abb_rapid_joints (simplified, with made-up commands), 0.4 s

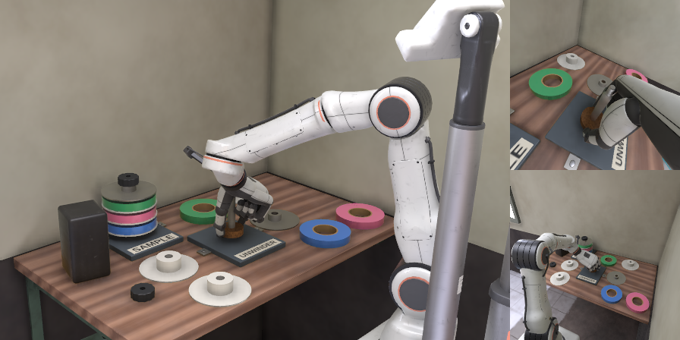R joints -18 7 112 -67 75 110, 603 13 47, 29 2 -96, 7 -100 0, 35, tips 21 28 176, 21 104 178, 9 64 89, -14 61 79, -31 60 72. Torso joints 320. Base. Camera -502 1082 757, 65 -68 -34, -71 -70 2
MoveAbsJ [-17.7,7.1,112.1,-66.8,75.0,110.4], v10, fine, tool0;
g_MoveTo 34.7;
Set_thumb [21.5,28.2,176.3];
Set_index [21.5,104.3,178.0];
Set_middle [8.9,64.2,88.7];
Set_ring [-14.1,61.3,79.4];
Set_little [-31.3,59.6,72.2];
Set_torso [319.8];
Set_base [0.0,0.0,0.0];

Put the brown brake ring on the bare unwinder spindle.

MoveAbsJ [-17.7,7.6,112.6,-66.8,74.0,111.5], v30, fine, tool0;
g_MoveTo 19.5;
Set_thumb [23.7,43.1,173.8];
Set_index [23.1,88.8,174.9];
Set_middle [8.9,64.2,88.6];
Set_ring [-14.3,61.6,79.1];
Set_little [-30.6,59.1,72.5];
Set_base [0.1,0.0,0.0];
